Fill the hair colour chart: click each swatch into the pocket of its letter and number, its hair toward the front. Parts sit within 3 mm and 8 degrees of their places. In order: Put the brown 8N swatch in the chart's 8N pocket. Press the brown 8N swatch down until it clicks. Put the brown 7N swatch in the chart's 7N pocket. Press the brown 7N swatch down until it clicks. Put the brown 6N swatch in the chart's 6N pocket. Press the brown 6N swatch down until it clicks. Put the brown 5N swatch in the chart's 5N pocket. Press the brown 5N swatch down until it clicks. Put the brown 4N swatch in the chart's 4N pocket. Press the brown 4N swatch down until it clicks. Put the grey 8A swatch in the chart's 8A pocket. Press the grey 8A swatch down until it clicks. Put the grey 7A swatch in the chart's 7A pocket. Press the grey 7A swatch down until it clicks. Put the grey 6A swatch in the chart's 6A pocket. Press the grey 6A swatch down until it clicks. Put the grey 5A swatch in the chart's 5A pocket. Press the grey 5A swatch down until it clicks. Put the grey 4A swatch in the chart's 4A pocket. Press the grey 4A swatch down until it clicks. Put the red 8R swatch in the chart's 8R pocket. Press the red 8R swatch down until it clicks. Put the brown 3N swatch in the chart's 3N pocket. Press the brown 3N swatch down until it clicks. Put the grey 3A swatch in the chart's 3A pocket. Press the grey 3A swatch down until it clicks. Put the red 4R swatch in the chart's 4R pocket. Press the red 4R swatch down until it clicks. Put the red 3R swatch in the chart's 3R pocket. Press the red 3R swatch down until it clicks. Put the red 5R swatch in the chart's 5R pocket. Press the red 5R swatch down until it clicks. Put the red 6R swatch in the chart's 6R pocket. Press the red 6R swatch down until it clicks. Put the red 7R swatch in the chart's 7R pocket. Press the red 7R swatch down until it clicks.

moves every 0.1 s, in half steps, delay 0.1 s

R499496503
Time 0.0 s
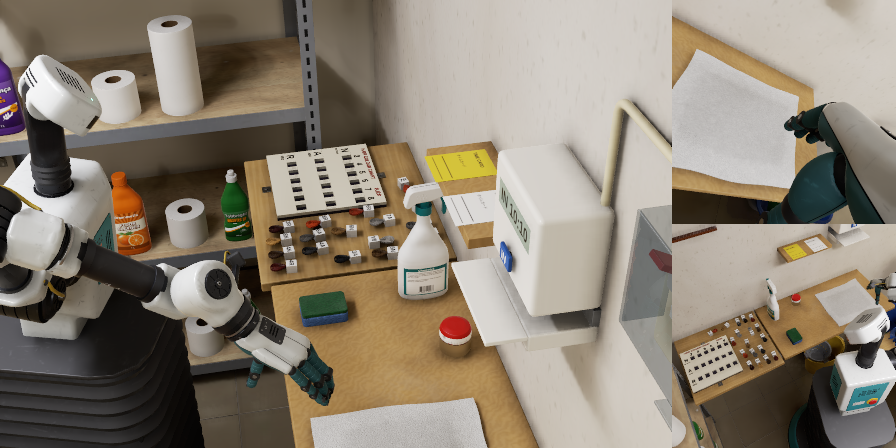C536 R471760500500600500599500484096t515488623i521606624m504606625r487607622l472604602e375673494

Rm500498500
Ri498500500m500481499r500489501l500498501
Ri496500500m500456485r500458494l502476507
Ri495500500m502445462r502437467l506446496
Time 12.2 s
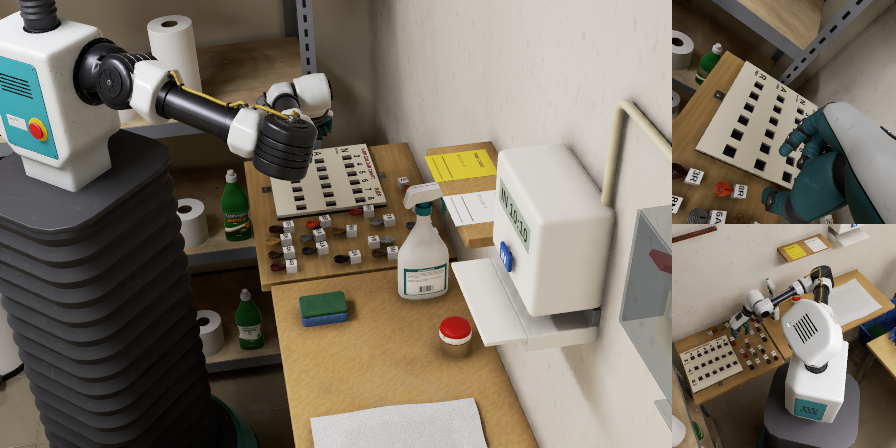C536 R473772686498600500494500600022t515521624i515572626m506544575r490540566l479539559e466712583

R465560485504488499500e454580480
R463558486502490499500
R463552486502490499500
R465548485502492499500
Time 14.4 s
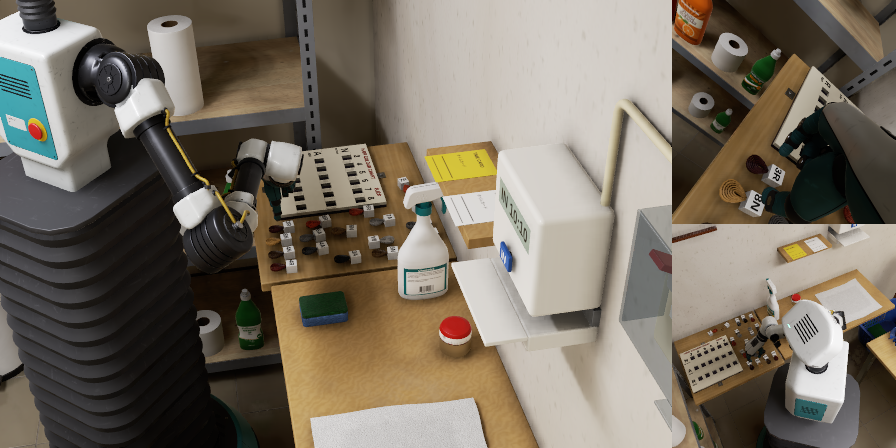C536 R454800678499600504477496597022t515521624i515572626m506544575r490540566l479539559e437745578

R505510496
R514524491500502500500
R522540485
R524548483500504500500
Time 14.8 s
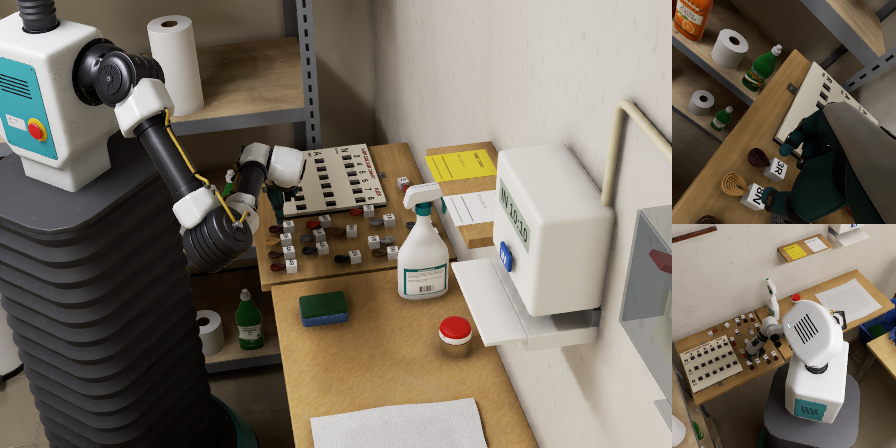C536 R456804676499600504478496597022t515521624i515572626m506544575r490540566l479539559e437745577

R517542487
R505528496
R501512502
hold
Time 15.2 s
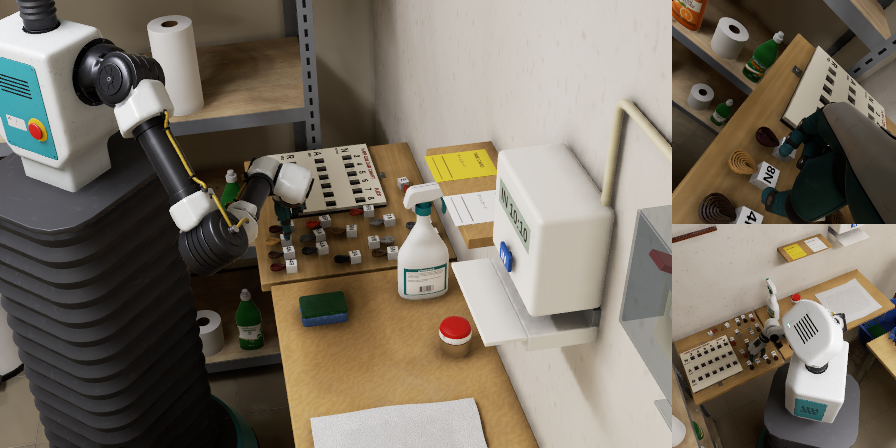C536 R459811674499600505479495598022t515521624i515572626m506544575r490540566l479539559e434747578

R499498503
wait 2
R499514503t500506500i500495500
R499526503
R499526503i500494500
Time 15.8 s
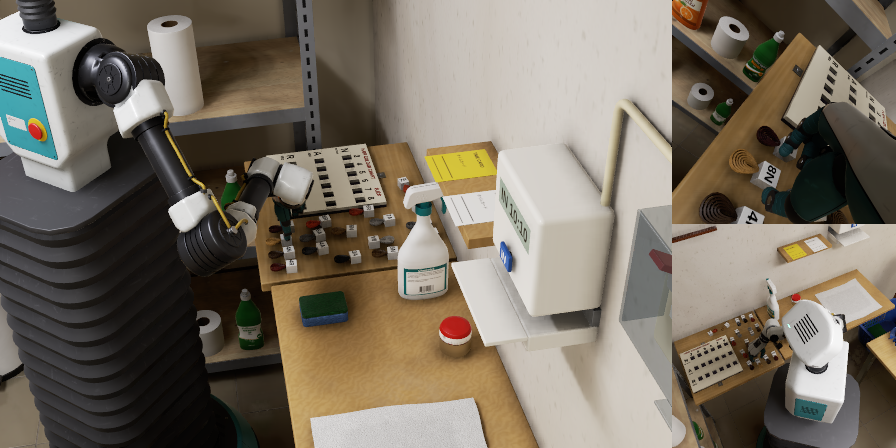C536 R459813674499600504479495598018t515524624i515570626m506544575r490540566l479539559e432750579

R500516504499502498500t500505500i500494500
R499508503t500504500i500494500
Rt500504500i500494500
Rt500502500i500499500
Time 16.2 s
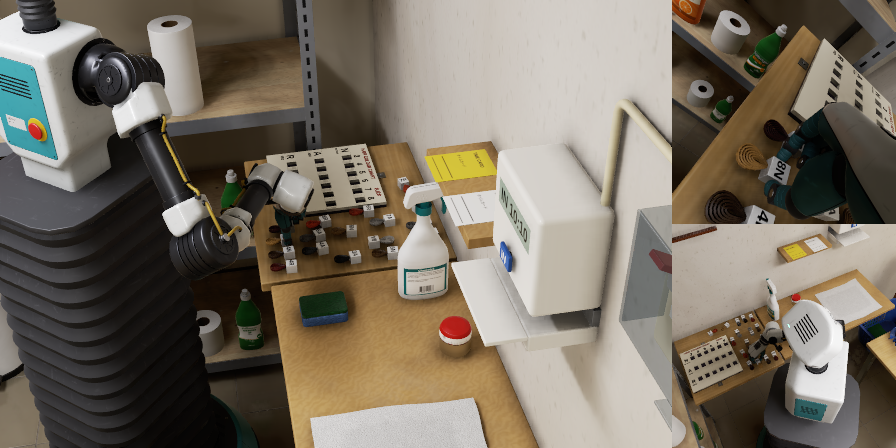C536 R459816674500600504480496598010t515529625i515564626m506544575r490540566l479539559e430752580

R501494502t500505499i501494498m500500499r500500499
R501478502t501510497i502489496m500500497r500500497l500500498
R505460507t501514495i502485495l501500497
R526450525m500500497r500500497
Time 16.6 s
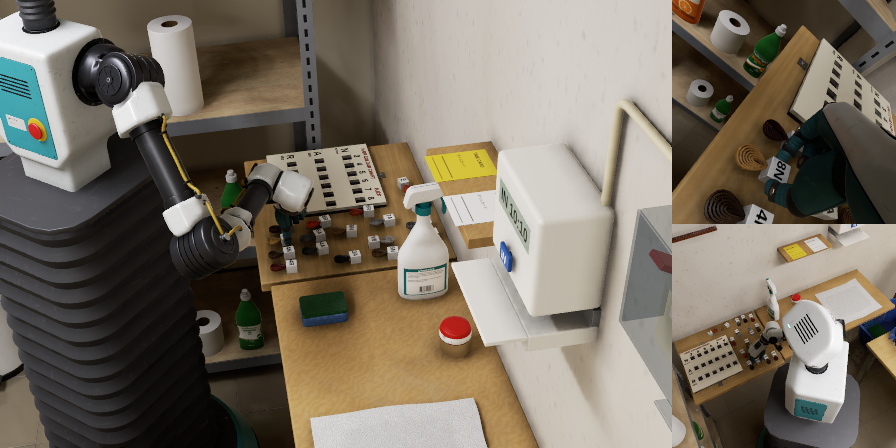C536 R459814674500600504480496598008t515530624i516562625m506544573r490540565l479539558e433749579

R551452545t501515496m500500497r500500497l501501497
R569468560498502501500m500500497r500500497
R576484568498504501500m500500497r500500497l500500498
R577494570500504500500m500500497r500500497l500500498
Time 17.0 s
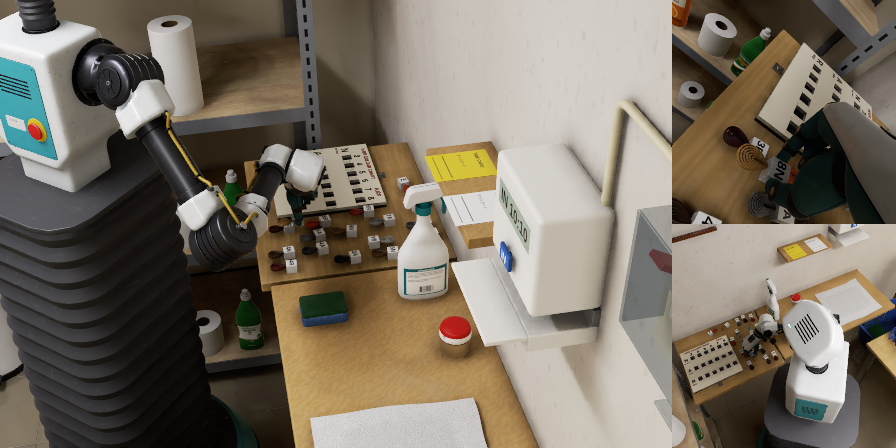C536 R470806682499600504481496598008t515530624i515562625m506544569r490540561l479540555e440753591

R578496567502504499500
R580498567m500500497r500501497l500501498
R577498565500502500500
R572496563500504500500m500500497
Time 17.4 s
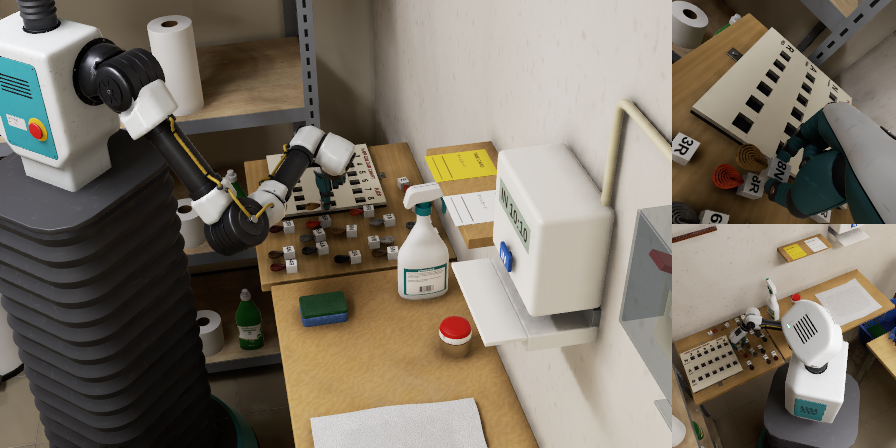C536 R486806696499600504483495598008t515530624i515562625m506544566r490540558l479540552e444759612

R569496560m500500497r500501499l500501499
R562504552
R550512543499502498500
R529520526m500501500r499501499
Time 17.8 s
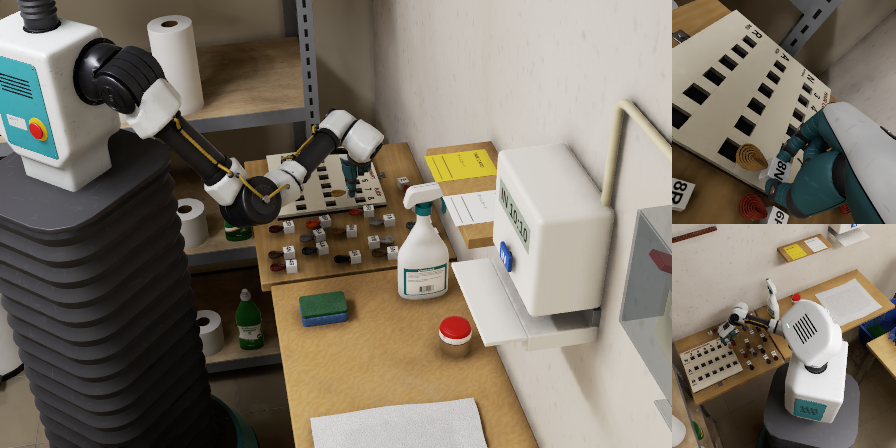C536 R500807708498600504485496599008t515530624i515562625m507544563r490541557l478542551e448757631

R510520511
R500512500
hold
R497496499
